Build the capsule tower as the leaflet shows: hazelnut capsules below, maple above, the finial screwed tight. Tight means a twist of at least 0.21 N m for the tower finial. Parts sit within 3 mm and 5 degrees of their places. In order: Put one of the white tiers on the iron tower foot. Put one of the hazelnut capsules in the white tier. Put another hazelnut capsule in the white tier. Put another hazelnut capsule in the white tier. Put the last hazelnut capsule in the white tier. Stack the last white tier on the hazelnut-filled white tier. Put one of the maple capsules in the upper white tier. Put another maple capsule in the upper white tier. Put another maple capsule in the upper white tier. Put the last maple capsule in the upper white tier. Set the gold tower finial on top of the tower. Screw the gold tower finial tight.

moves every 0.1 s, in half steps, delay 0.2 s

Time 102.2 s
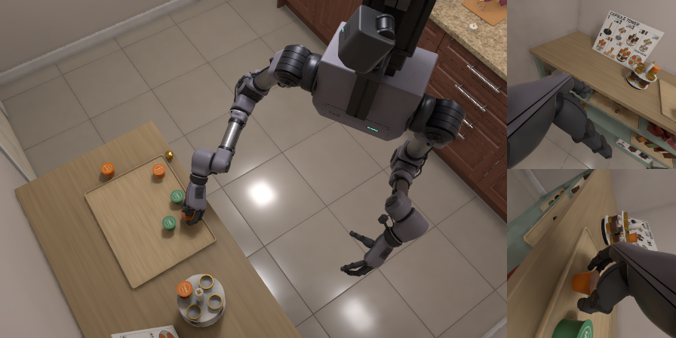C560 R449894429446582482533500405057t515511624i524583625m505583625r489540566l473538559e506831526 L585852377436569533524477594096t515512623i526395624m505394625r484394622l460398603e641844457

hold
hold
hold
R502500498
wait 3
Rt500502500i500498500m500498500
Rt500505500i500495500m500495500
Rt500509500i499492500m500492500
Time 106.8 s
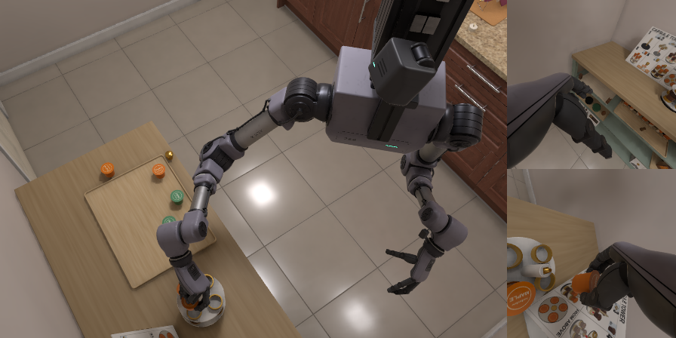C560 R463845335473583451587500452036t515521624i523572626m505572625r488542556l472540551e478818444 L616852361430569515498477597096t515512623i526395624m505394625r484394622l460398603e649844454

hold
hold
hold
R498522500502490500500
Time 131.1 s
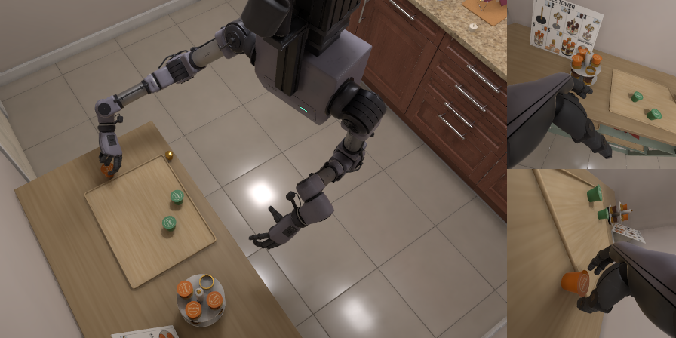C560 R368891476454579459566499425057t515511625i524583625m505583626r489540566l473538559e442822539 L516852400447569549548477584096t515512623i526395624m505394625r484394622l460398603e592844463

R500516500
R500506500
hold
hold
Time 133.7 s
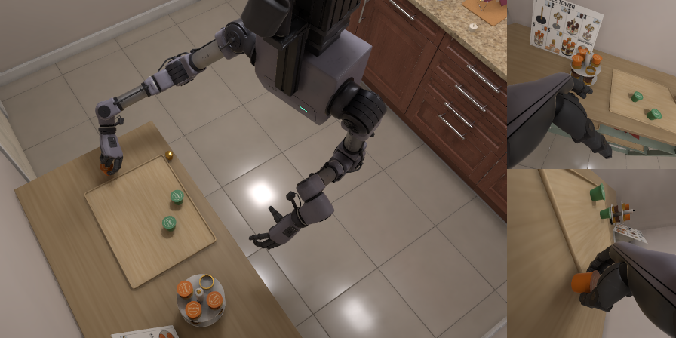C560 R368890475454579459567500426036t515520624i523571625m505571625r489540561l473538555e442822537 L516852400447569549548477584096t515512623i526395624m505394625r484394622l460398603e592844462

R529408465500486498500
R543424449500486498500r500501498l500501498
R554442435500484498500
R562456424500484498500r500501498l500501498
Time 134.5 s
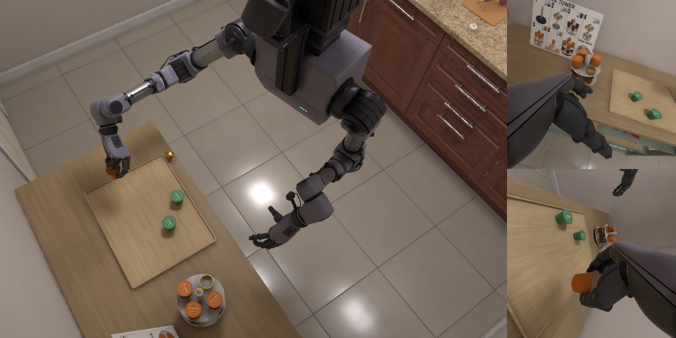C560 R386862453465580452581500441036t515520624i523571625m505571625r488542556l472540551e443823541 L516852400447569549548477584096t515512623i526395624m505394625r484394622l460398603e592844463

R512500482
hold
hold
hold
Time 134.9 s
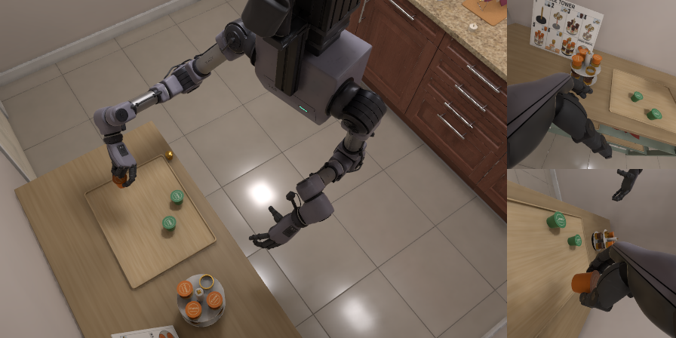C560 R392861446467580450583500445036t515520624i523571625m505571625r488542556l472540551e447827533 L516852400447569549548477584096t515512623i526395624m505394625r484394622l460398603e592844463

B500504504
B501516515
B502531531
R506502494 B502544545
B502553554
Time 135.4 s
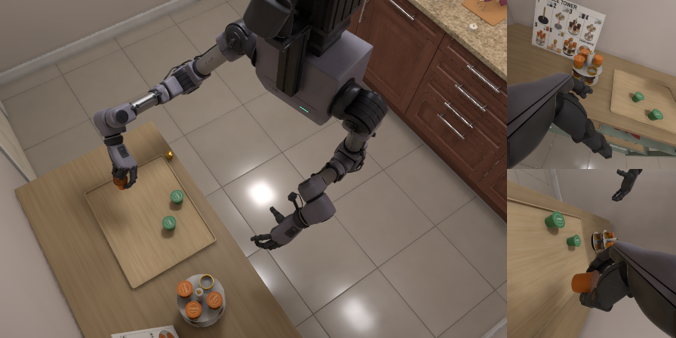C560 R394861442468580450584500446036t515520624i523571625m505571625r488542556l472540551e448827529 L519852398446569548547477585096t515512623i526395624m505394625r484394622l460398603e594844462

B502556558
B502553555
R498500502502500500500 B501546547
B501533533
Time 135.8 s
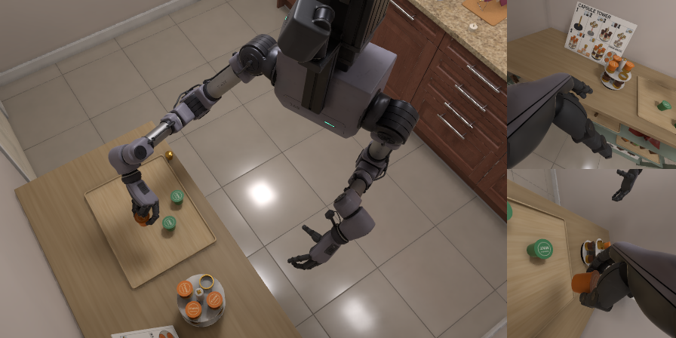C560 R420861404476580445591500459036t515520624i523571625m505571625r488542556l472540551e459827499 L549852380440569540533477591096t515512623i526395624m505394625r484394622l460398603e614844455

B501516517
hold
hold
hold
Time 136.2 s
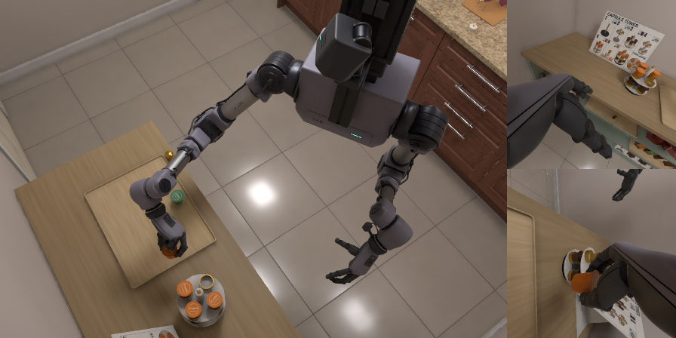C560 R441861380482581444595500470036t515520624i523571625m505571625r488542556l472540551e470827479 L573852370436569533523477594096t515512623i526395624m505394625r484394622l460398603e629844451

R502500500
hold
hold
hold
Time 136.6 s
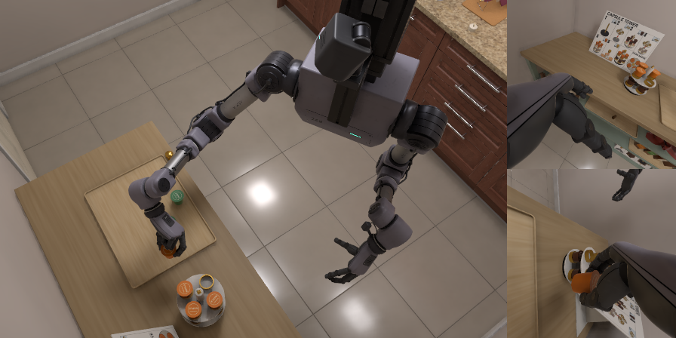C560 R440861381482581444595500469036t515520624i523571625m505571625r488542556l472540551e469827479 L572852371436569533523477594096t515512623i526395624m505394625r484394622l460398603e628844452

R522500485
R547500467
R569500454
R580500446500502500500
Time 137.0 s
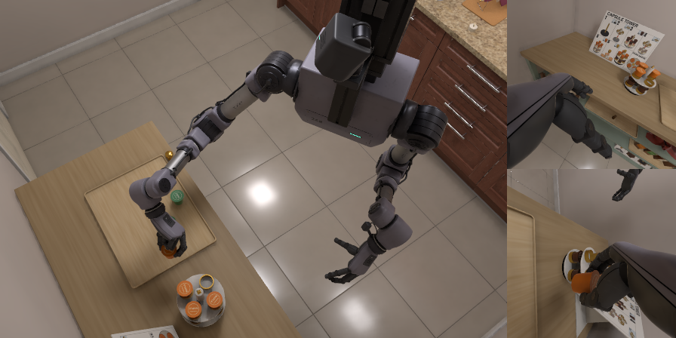C560 R442861380482581444595500470036t515520624i523571625m505571625r488542556l472540551e470828478 L572852371436569533523477594096t515512623i526395624m505394625r484394622l460398603e628844452

R586500442
R584504442
R575516448
R559524460502500498500
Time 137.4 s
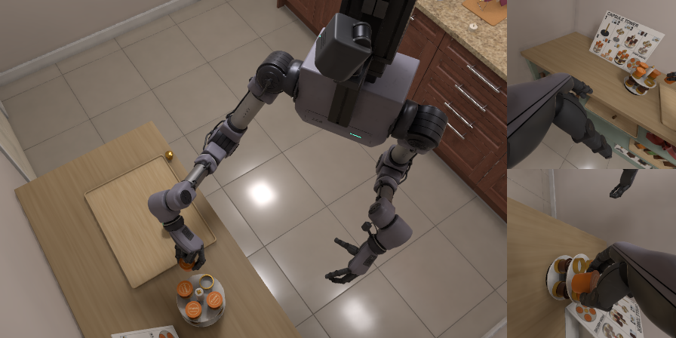C560 R458861369481581444595500469036t515520624i523571625m505571625r488542556l472540551e484836467 L572852371436569533523477594096t515512623i526395624m505394625r484394622l460398603e628844452

R533524479
R510520494
R500520502
R500518500
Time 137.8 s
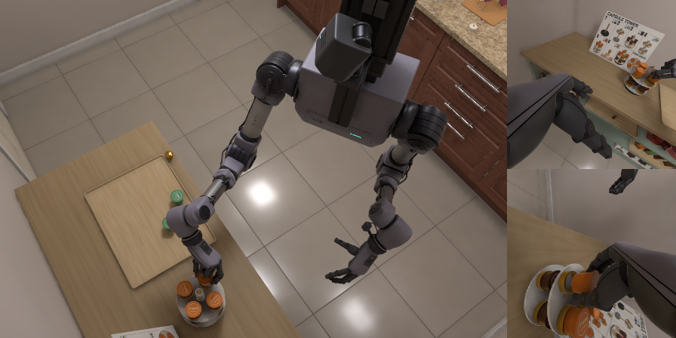C560 R471865360482581445595500469036t515520624i523571625m505571625r488542556l472540551e497839457 L572852371436569533523477594096t515512623i526395624m505394625r484394622l460398603e628844452

R500518498
R500518500
R498514502
R500510500
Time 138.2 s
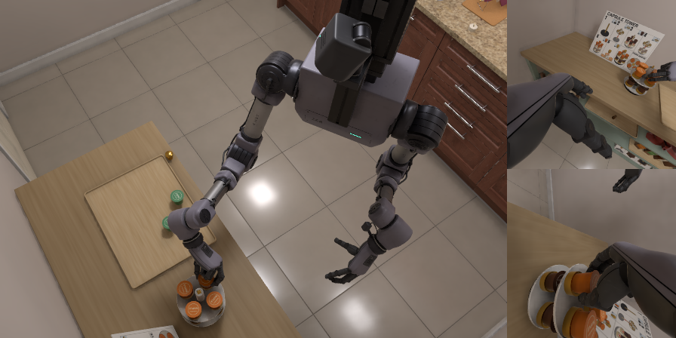C560 R471870360482581445595499469036t515520624i523571625m505571625r488542556l472540551e498839458 L572852371436569533523477594096t515512623i526395624m505394625r484394622l460398603e628844452

R500506500
hold
hold
hold
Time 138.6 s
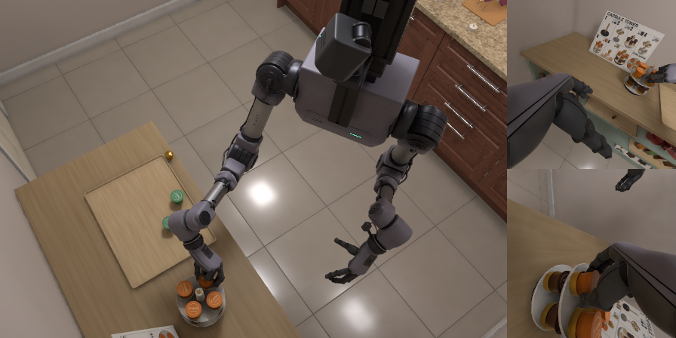C560 R471872360482581445595499469036t515520624i523571625m505571625r488542556l472540551e499839458 L572852371436569533523477594096t515512623i526395624m505394625r484394622l460398603e628844452

hold
hold
R498500502
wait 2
Rt502514498m500494499r500501500l500501500
hold
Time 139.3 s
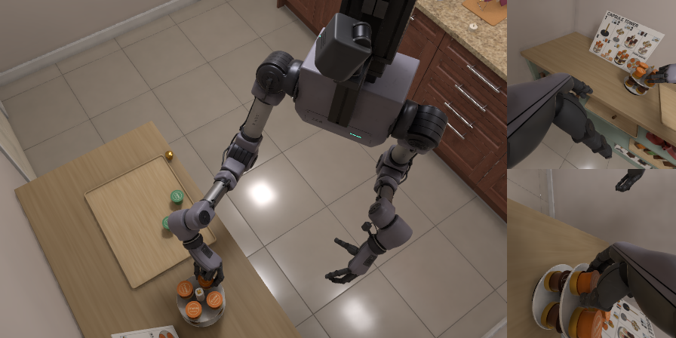C560 R470872360482581445595500469036t515520624i523571625m505571625r488542556l472540551e498839458 L572852371436569533523477594096t515512623i526395624m505394625r484394622l460398603e628844452

Rt501507499i500496499m500497499
Rt499500500i500499500m500500499r500499500l500499500
Rt500499500i500501500
Rm500501500
Rt500500499i500501500m500501500
Rt500499500i500501500m500502500
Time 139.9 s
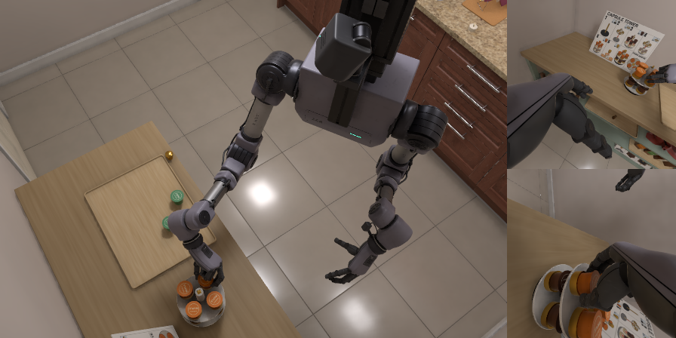C560 R470872360482581445595500469039t515519624i523572625m505572625r488542556l472540551e498839458 L572852371436569533523477594096t515512623i526395624m505394625r484394622l460398603e628844452

Rt500495500i500505500m500505500r500500501
Rt500491500i501509500m500509500r500499505l500499504
Rt500493500r500498506l501498505
Rt500497500r500498506l501498505
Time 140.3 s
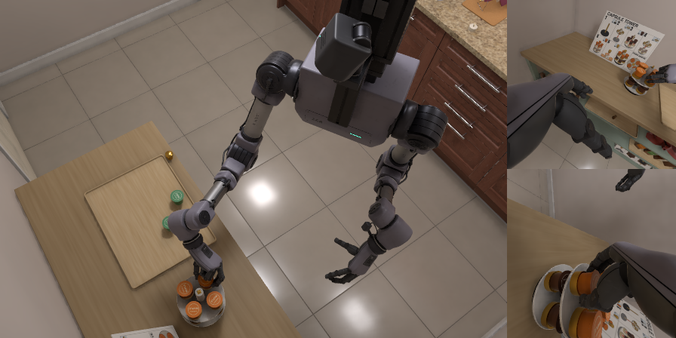C560 R471872360482581445595500469043t515517624i523574625m505575625r488542556l472540551e498839458 L572852371436569533523477594096t515512623i526395624m505394625r484394622l460398603e628844452

Ri500502500r500499505l500499505
Rr500500504
R500484504
R502456510500502500500
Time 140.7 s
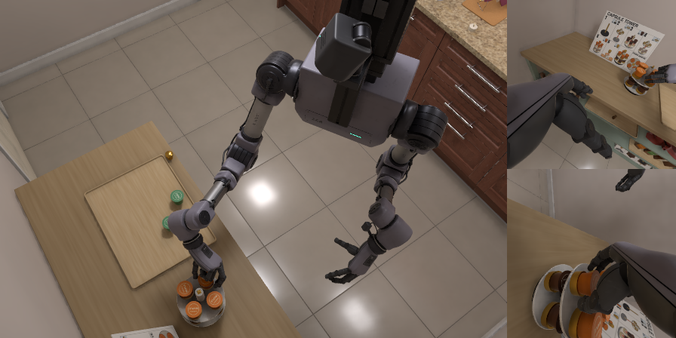C560 R471872360482581445595500469056t515511624i524582625m505582625r489540563l473537557e498839458 L572852371436569533523477594096t515512623i526395624m505394625r484394622l460398603e628844452

R489444530506506498500r500500501
R466456559516510494500
R450472581522514493500
R441486590522514491500
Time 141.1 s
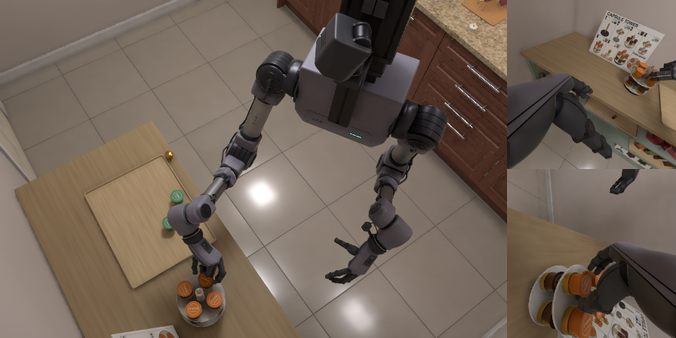C560 R470865363481582446594500467056t515511624i524582625m505583625r489540565l473537559e497839461 L572852371436569533523477594096t515512623i526395624m505394625r484394622l460398603e628844452

R441496592522514489500
R439498592522516489500
R442500588522516489500
R441500590522514489500
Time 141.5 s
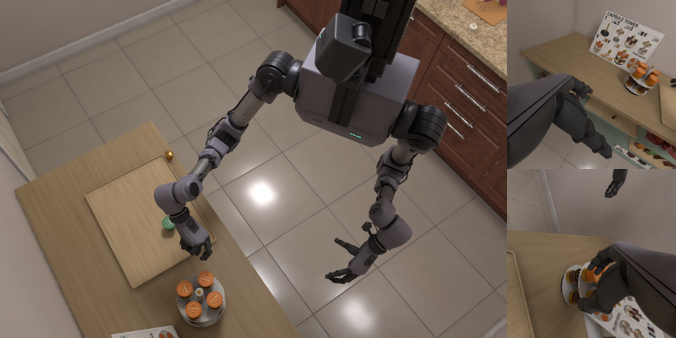C560 R458861383482591463590500457056t515511624i524582625m505583625r489540566l473537559e481835477 L572852371436569533523477594096t515512623i526395624m505394625r484394622l460398603e628845451

R441502590520514487500
R440508588520516487500
R444524582520516487500
R450548577520514487500
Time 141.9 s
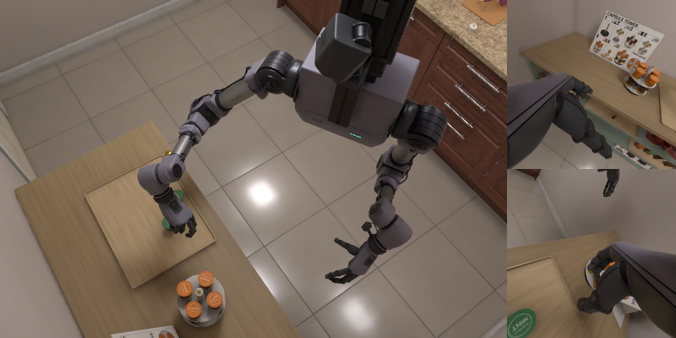C560 R446861404488597480584500446056t515511624i524582625m505583625r489540566l473537559e465822495 L572852371436569533523477594096t515512623i526395624m505394625r484394622l460398603e628844452

R462564557518514487500
R479568529514512488500
R492552510510508492500
R498524502
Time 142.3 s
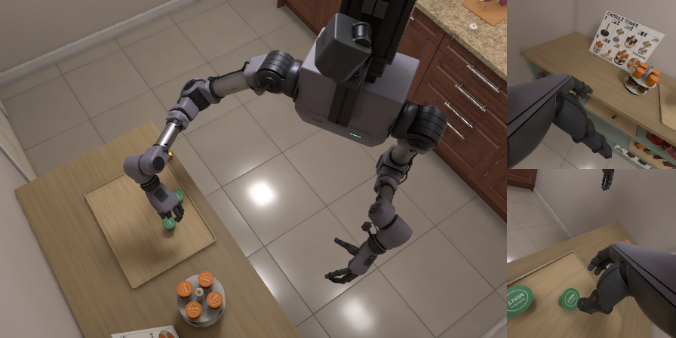C560 R436870420496600495578500437056t515511624i524582625m505583625r489540566l473537559e460815503 L572852371436569533523477594096t515512623i526395624m505394625r484394622l460398603e628844452

hold
hold
R502500498
hold
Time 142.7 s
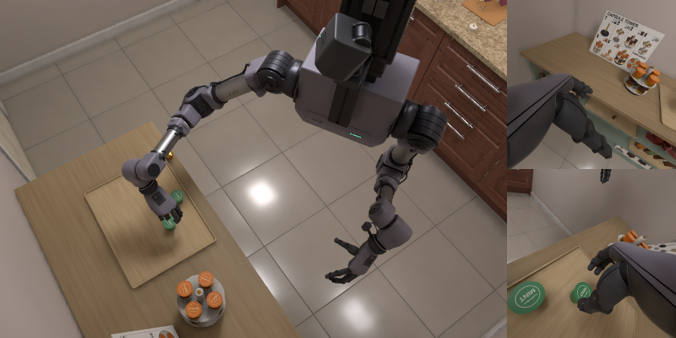C560 R435877422500600500576500434056t515511624i524582625m505583625r489540566l473537559e462818499 L572852371436569533523477594096t515512623i526395624m505394625r484394622l460398603e628844452

hold
R502500498
hold
hold
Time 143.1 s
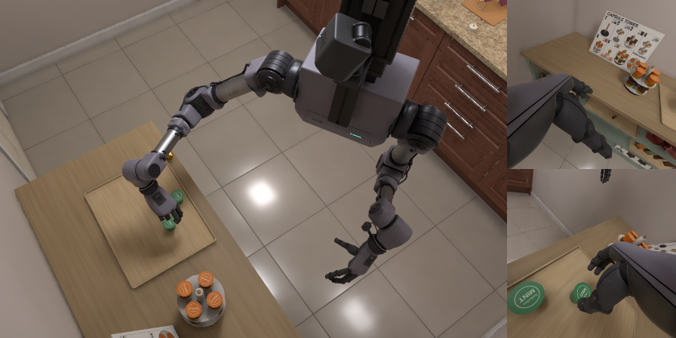C560 R435877422500600500576500434056t515511624i524582625m505583625r489540566l473537559e462819499 L572852371436569533523477594096t515512623i526395624m505394625r484394622l460398603e628844452

hold
B497497495
B488490482
B475481465
R498500508 B463474450
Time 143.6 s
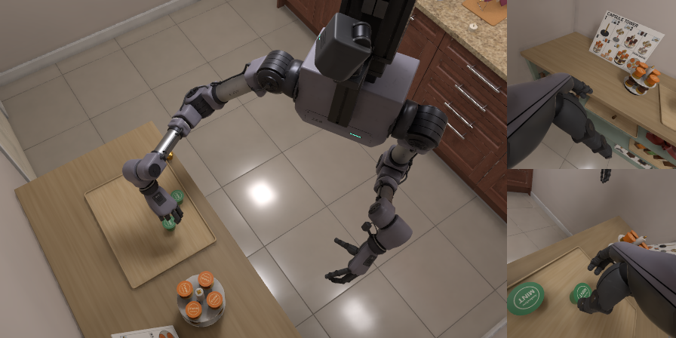C560 R435877422500600499575500434056t515511624i524582625m505583625r489540566l473537559e463819500 L571852371436569533524477594096t515512623i526395624m505394625r484394622l460398603e628844452

B457470442
B457470441
B462473447
B471479459
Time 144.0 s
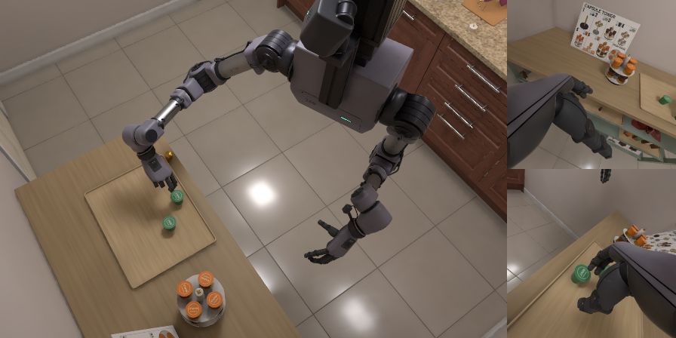C560 R428877460500600500566500425056t515511624i524582625m505583625r489540566l473537559e465819533 L556852390441569542536476590096t515512623i526395624m505394625r484394622l460398603e622845462

B483488476
hold
hold
hold
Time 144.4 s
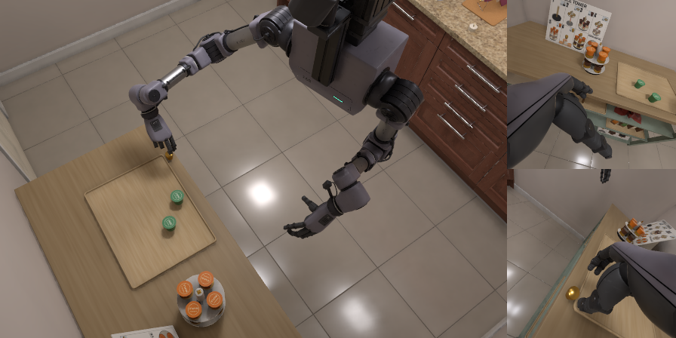C560 R425877496500600500555500417056t515511624i524582625m505583625r489540566l473537559e472819562 L544852411447569549547476585096t515512623i526395624m505394625r484394622l460398603e619844473

hold
hold
hold
R498520500t500502500i500499500m500499500
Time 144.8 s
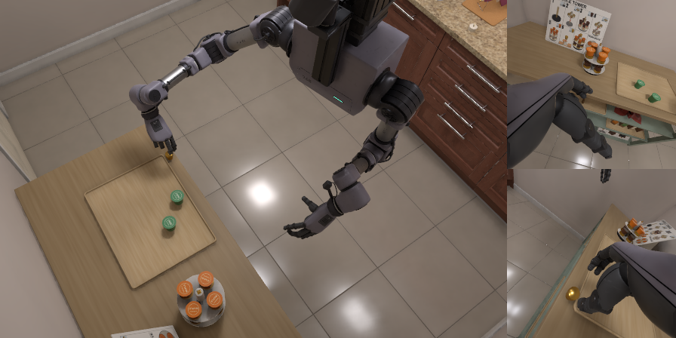C560 R426877494500600500556500417056t515511624i524582625m505583625r489540566l473537559e472819562 L544852409447569549547477585096t515512623i526395624m505394625r484394622l460398603e619844472

R496540502t500505500i500495500m500495500
R498550502
R498552502t500505500i500495500m500495500
R500550500i500499500m500499500
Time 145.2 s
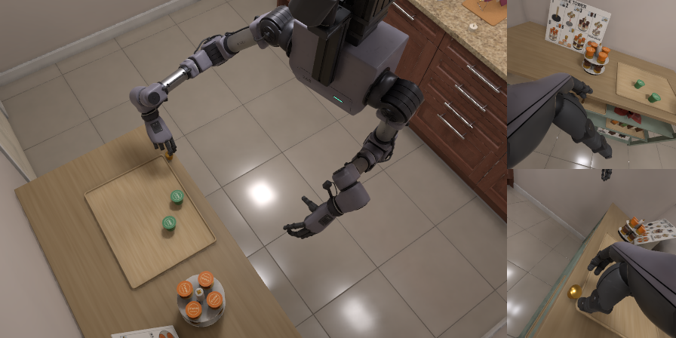C560 R425882494500600499556500417053t515513624i524581625m505581625r489540566l473537559e473821559 L544852409447569549547477585096t515512623i526395624m505394625r484394622l460398603e619844473

R500544500t501508499i500497499m500497499r500500498l500500499
R500538500t500499500i500499500m500500501r500501500l500500501
R500530500t500504500i500497500m500497500l500501500
R500516500t500497501i500501501m500500501r500500501l500500501
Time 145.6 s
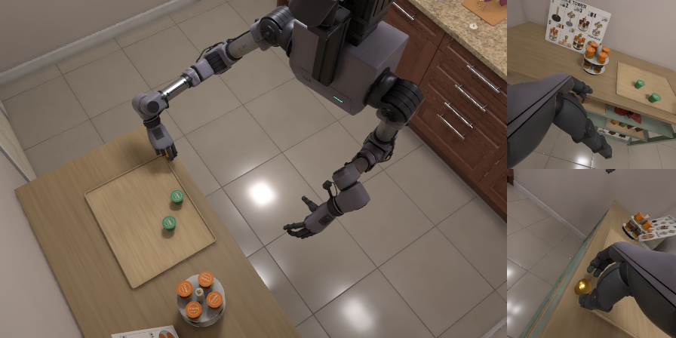C560 R425892495500600499556499417043t515518624i523577625m505577625r489540566l473537559e475825553 L544852409447569549547477585096t515512623i526395624m505394625r484394622l460398603e619844473

R500506500i500501500
hold
Rm500501500
Rt500503500i500498500m500498500
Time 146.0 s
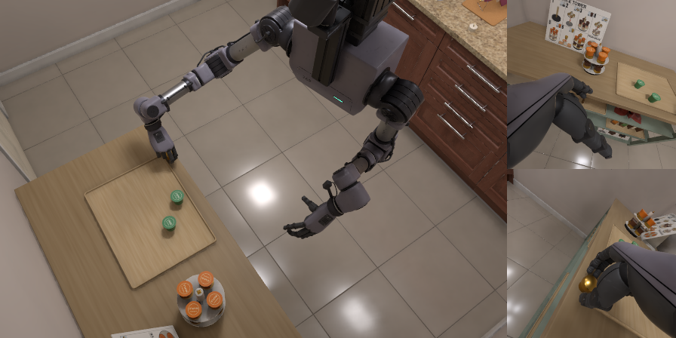C560 R425897494500600499556500417043t515518625i523576625m505576626r489540566l473537560e476827551 L544852409447569549547477585096t515512623i526395624m505394625r484394622l460398603e619844473

Rt500506500i499495500m500494500
Rt500509500i499491500m500491500
Rt500511500i499490500m500489500
Rt500505500i500495500m500494500
Rt500500499m500499499
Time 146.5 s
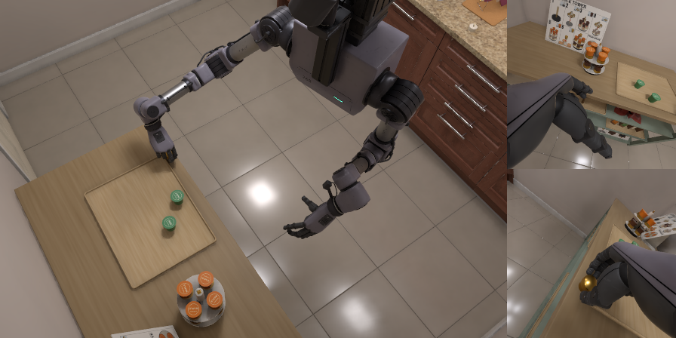C560 R425897494500600500556500417030t515525625i523570625m505569626r489540566l473537560e476827551 L544852409447569549547477585096t515512623i526395624m505394625r484394622l460398603e619844473

Rt500507498i500498499m500496498l500500499
Rt501515496i500495498m500493497r500500497l500500497
R500496500t502520495i499492498m500491497
R500474500t502518495r500500497
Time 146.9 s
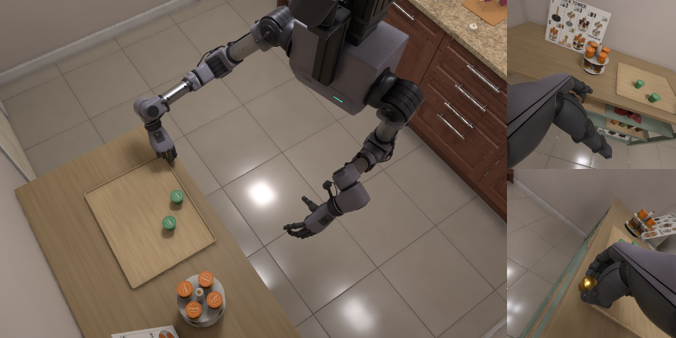C560 R425897495500600500556500417026t515526624i522567625m505567625r489540566l473537559e476827551 L544852409447569549547477585096t515512623i526395624m505394625r484394622l460398603e619844473

R498446500500498500500r500500497l500500498
R496420498500496500500l500500498
R496402492500496498500r500500497l500500498
R498396488502496498500m500490496r500501497l500500498
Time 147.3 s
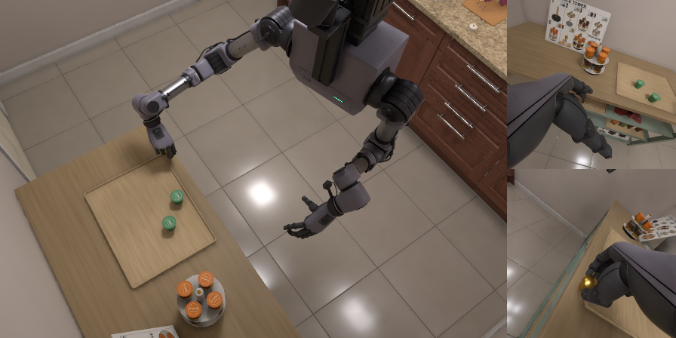C560 R425889494499600500556500417024t515528624i522567625m505567626r489540562l473537556e475825554 L544852409447569549547477585096t515512623i526395624m505394625r484394622l460398603e619844473

R494394484500496498500
R491398476500496498500r500501497l500501498
R485398464500494500500
R481414447
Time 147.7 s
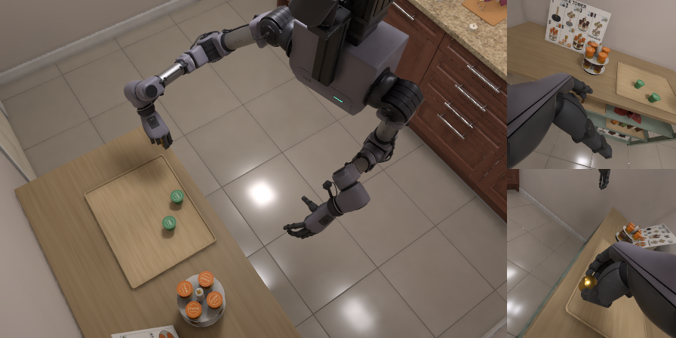C560 R424866492500600500559500419024t515528624i522567625m505567625r488541558l473537554e469816561 L544852409447569549547477585096t515512623i526395624m505394625r484394622l460398603e619844473

R478430435500496498500m500491497r500501499l500501499
R476454431500496498500
R480476439
R491492466500498500500r500501500l500501499
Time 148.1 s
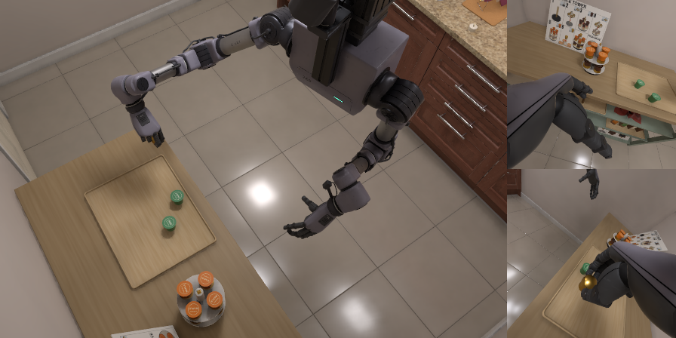C560 R419848480500600500562500421024t515528624i522567625m505567625r488542556l473539552e463815550 L544852409447569549547477585096t515512623i526395624m505394625r484394622l460398603e619844473

R496498490
hold
hold
hold
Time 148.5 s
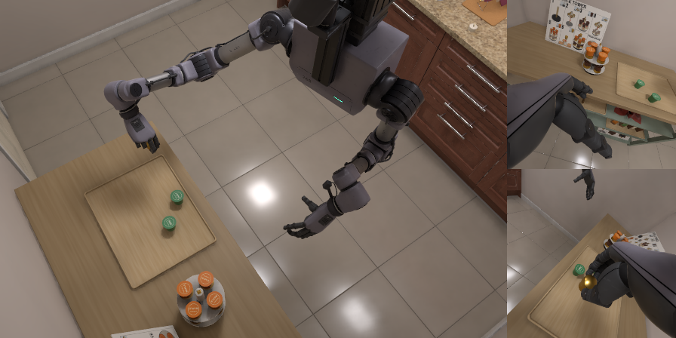C560 R417847474501600500563500422024t515528624i522567625m505567625r488543556l472540551e461816537 L544852409447569549547477585096t515512623i526395624m505394625r484394622l460398603e619844473

hold
R500500500 B501502504
B504505514
B508509528
B512513542
B515518553
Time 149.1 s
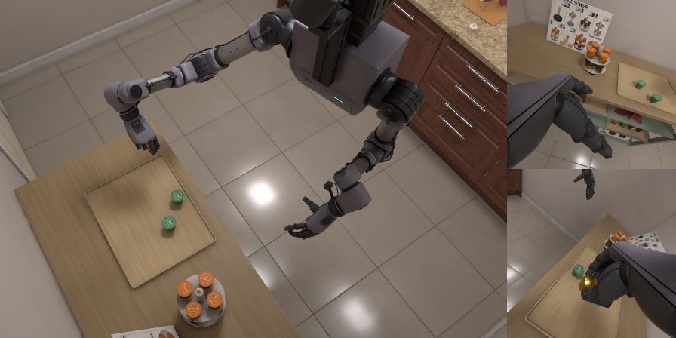C560 R418847470500600500564500423024t515528624i522567625m505567625r488543556l472540551e461816534 L546852408446569548546477586096t515512623i526395624m505394625r484394622l460398603e620844472

B517521562
B519523569
B519524571
B519524572
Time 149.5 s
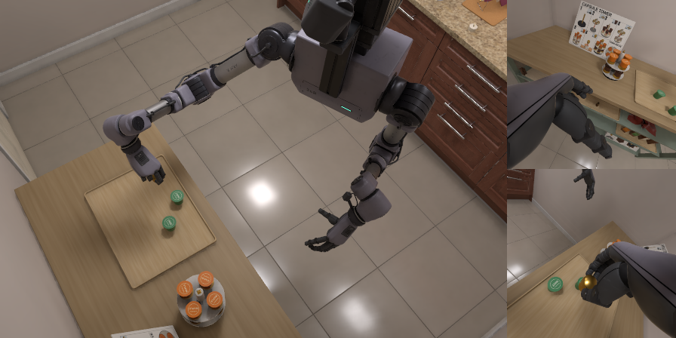C560 R426847436500600500575500434024t515528624i522567625m505567625r488543556l472540551e459816507 L562852395439569539532477592096t515512623i526395624m505394625r484394622l460398603e626844470

B518523570
B516520561
B515518554
B512514542
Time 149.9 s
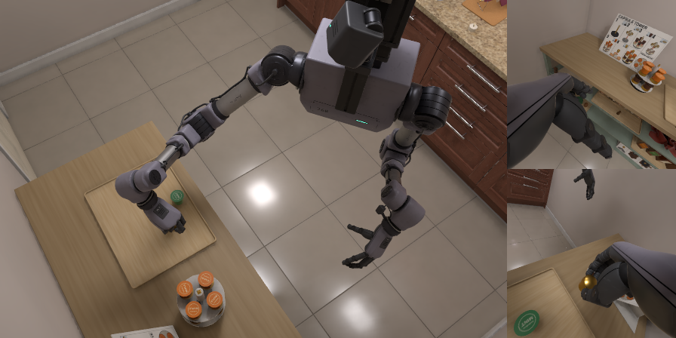C560 R446847393500600500587500452024t515528624i522567625m505567625r488543556l472540551e463816469 L588852381432569525512477597096t515512623i526395624m505394625r484394622l460398603e634844469

B508510529
B503504514
hold
hold
